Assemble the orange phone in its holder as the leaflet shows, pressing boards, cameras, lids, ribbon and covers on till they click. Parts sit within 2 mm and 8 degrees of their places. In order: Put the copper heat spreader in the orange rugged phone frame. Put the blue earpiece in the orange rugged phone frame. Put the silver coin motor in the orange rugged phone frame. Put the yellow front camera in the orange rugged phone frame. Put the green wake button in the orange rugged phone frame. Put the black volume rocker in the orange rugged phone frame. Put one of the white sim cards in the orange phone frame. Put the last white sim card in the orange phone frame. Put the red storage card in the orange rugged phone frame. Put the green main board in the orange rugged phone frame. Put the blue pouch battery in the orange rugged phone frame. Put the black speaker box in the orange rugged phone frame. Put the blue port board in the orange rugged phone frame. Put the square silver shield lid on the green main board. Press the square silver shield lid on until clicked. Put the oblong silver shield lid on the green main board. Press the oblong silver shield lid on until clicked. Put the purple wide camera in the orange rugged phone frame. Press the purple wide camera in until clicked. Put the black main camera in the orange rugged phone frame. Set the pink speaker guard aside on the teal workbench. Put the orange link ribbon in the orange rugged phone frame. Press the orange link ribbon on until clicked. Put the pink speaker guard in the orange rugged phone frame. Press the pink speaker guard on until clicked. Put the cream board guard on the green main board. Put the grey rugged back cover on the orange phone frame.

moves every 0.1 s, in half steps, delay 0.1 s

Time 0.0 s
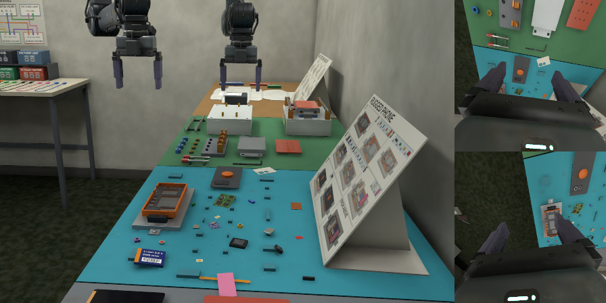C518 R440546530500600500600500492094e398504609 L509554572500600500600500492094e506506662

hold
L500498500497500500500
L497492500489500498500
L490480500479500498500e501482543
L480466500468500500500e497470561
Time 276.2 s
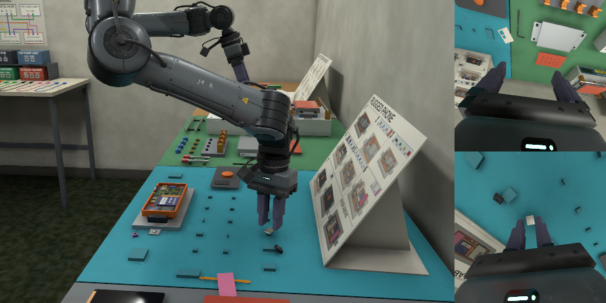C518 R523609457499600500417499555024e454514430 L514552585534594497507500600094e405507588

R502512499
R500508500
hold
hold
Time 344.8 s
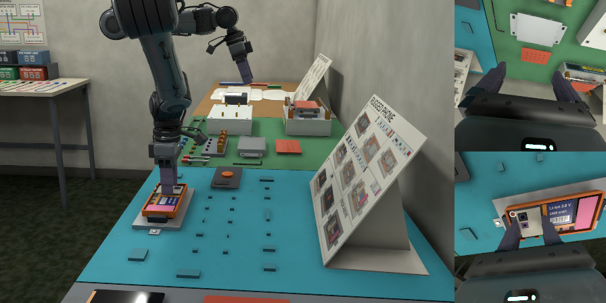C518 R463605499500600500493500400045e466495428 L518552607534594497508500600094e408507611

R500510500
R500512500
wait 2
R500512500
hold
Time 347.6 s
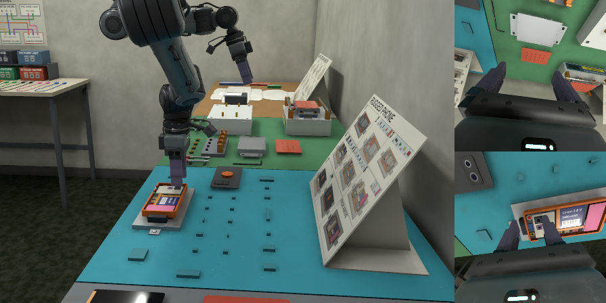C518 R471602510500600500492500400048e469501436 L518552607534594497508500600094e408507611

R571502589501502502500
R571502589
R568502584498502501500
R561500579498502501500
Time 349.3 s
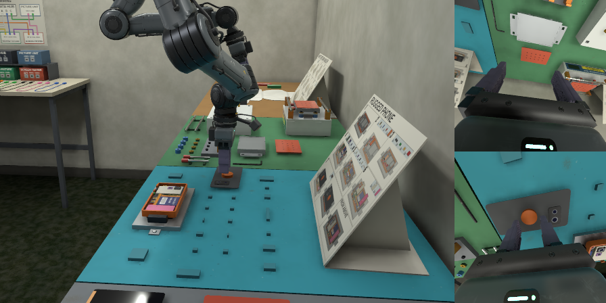C518 R499608538499600500489500401041e482512467 L518552607534594497508500600094e408507611

R503516500
R502512499
hold
hold
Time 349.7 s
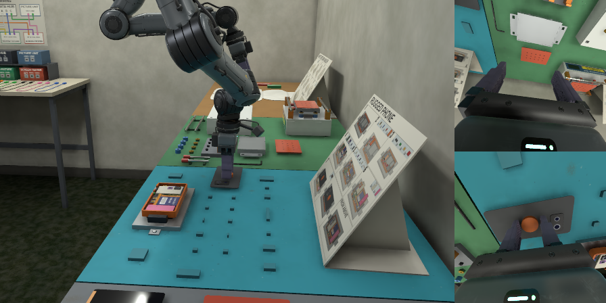C518 R500611538499600500489500401041e482512468 L518552607534594497508500600094e408507611

hold
R500500500500500500460
hold
hold
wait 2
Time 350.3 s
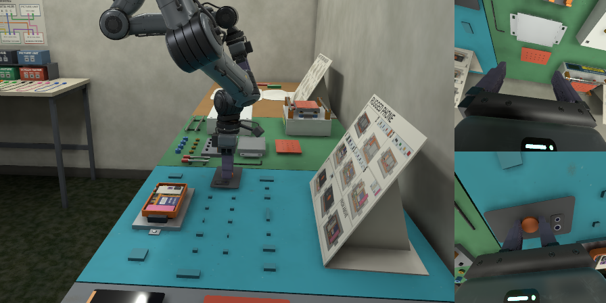C518 R500611538499600500489500401033e482512468 L518552607534594497508500600094e408507611

hold
R500496500
R500490500
R500482500
R500472500
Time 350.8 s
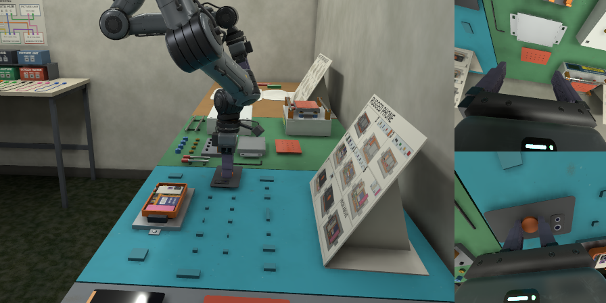C518 R500609538499600500489500401033e482512467 L518552607534594497508500600094e408507611

R499464498
R499464498
R498474497500506500500
R494486495500514500500
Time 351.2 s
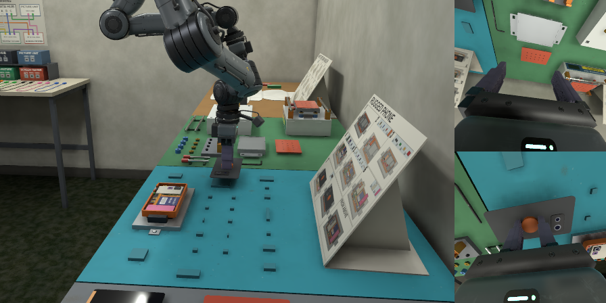C518 R500602538499600501489500401033e481512465 L518552607534594497508500600094e408507611

R488496487500526500500
R482498478500538500500
R476500470500552500500
R472500464498566501500
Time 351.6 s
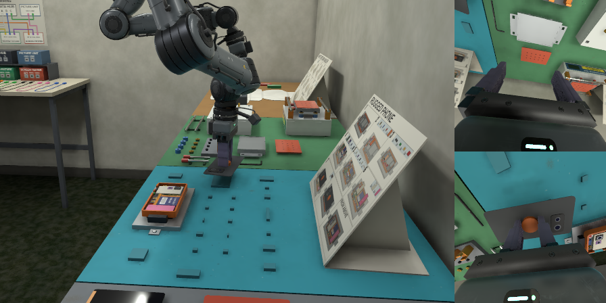C518 R497601534499600501466500406033e474513460 L518552607534594497508500600094e408507611

R466500456498578501500
R462500451499586498500
R460500450499590498500
R460500450500592500500
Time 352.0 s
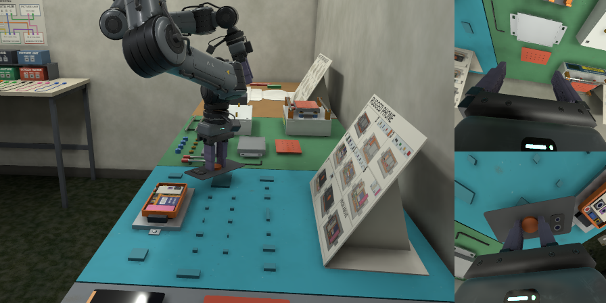C518 R489601524499600500418500443033e458513451 L518552607534594497508500600094e408507611

R461500449500592500500
R460500447498592501500
R458500449497592500500
R458500449499594498500
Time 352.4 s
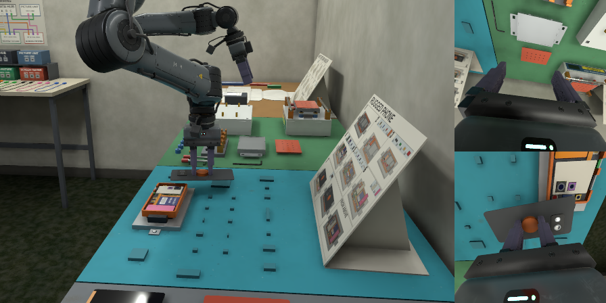C518 R481601514499600500400499502033e444510445 L518552607534594497508500600094e408507611

R460500447499592498500e437466467
R460500447500592500500
R462500451500592500500
R461500452500588500500
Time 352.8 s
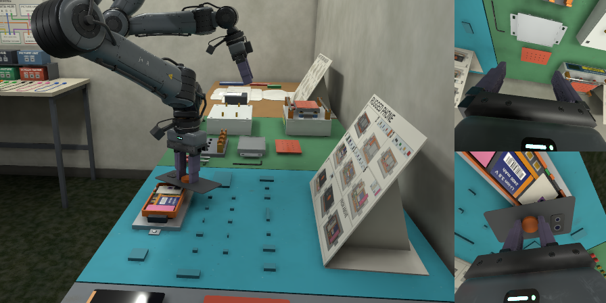C518 R472601501499600500432499573033e425501437 L518552607534594497508500600094e408507611

R465500454499582498500
R468500459499572498500
R475500469500560500500
R480500475500546500500
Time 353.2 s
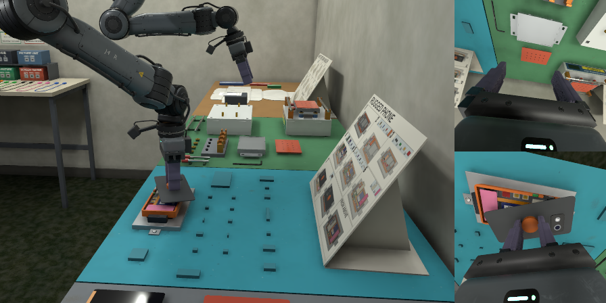C518 R464601491500600500485500599033e413495437 L517552607534594497508500600094e408507611

R487502482499532498500e482488498
R492504489499518498500e493492497
R497504495500508500500e496498501
Re498500501
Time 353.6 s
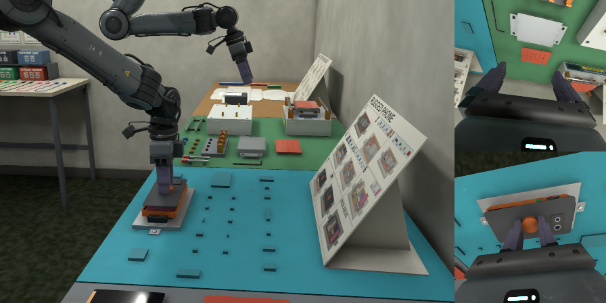C518 R462601488501600500506500600033e410493437 L518552607534594497508500600094e408507611

R500502500500502500500
R500500500
hold
hold
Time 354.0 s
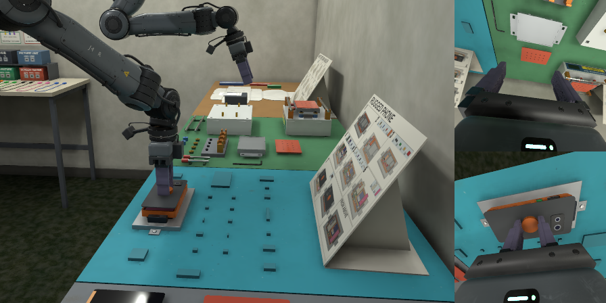C518 R461602488500600500508500600033e410493437 L518552607534594497508500600094e408507611

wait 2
R500502500
R500504500
R500506500
R500508500
R500508500
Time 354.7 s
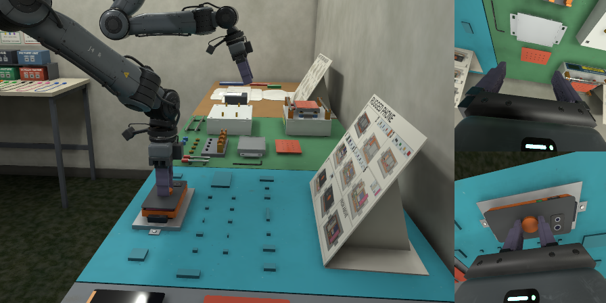C518 R461603488500600500508500600033e410494437 L518552607534594497508500600094e408507611

R500508500
R500510500
R500512500
R500516500
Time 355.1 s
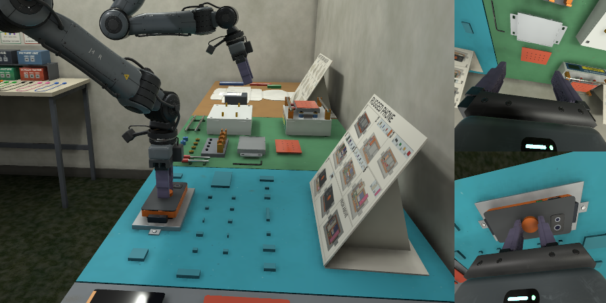C518 R462603488501600500508500600033e410494438 L517552607534594497508500600094e408507611

hold
R500516500
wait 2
R500512500
R500508500
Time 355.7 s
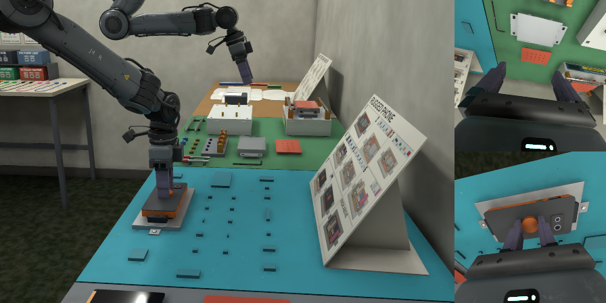C518 R462604488501600500508500600033e410494438 L517552607534594497508500600094e408507611

R500504500
R500502500
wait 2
R500502500500500500510
R500502500500500500504
hold
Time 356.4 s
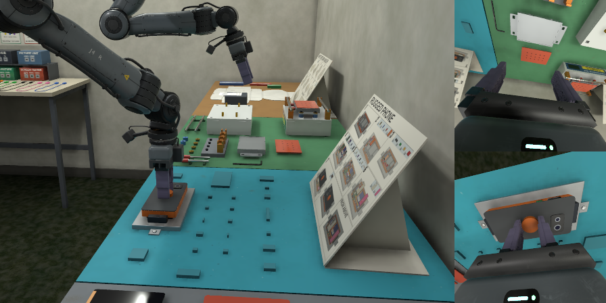C518 R462604488501600500508500600033e410494438 L518552607534594497508500600094e408507611

hold
R500498500
R500492500
R500486500
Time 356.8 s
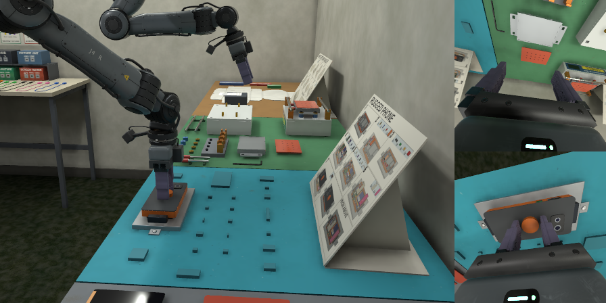C518 R462604488501600500508500600037e410494437 L518552607534594497508500600094e408507611

R500482500
R497472500
R494456499
R493442500
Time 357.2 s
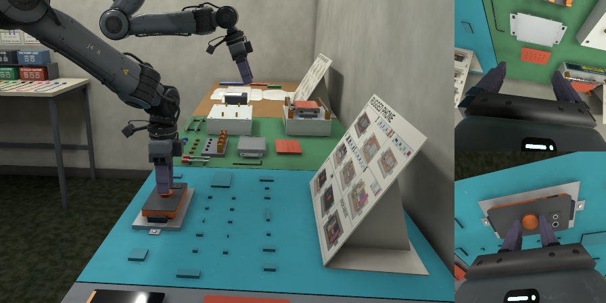C518 R461598488501600500508500600037e408490435 L518552607534594497508500600094e408507611

R490432503
R491438501
R493456500
R497474500e497490495
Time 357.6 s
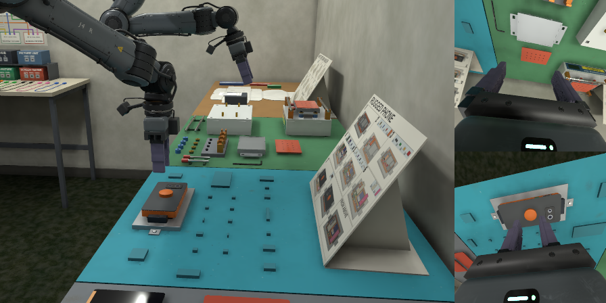C518 R459585488501600500508500600037e405484432 L517552607534594497508500600094e408507611

Re500496497
R500498500
hold
hold
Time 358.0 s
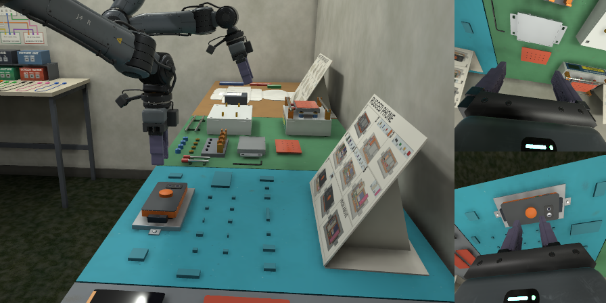C518 R459582488501600500508500600037e405483431 L518552607534594497508500600094e408507611

hold
hold
hold
hold
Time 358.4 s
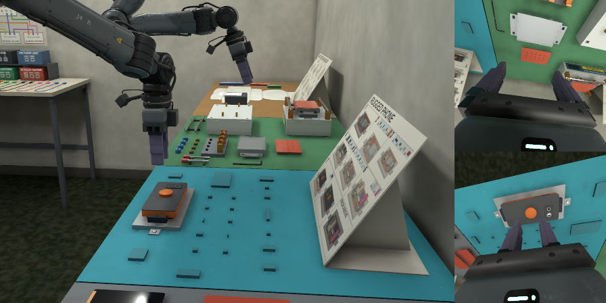C518 R459582488501600500508500600037e405483431 L518552607534594497508500600094e408507611

hold
hold
hold
hold
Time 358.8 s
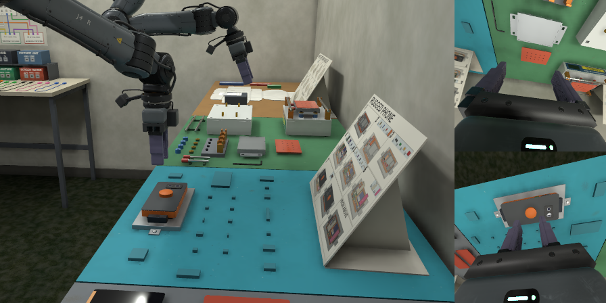C518 R459582488501600500508500600037e405483431 L518552607534594497508500600094e408507611

done
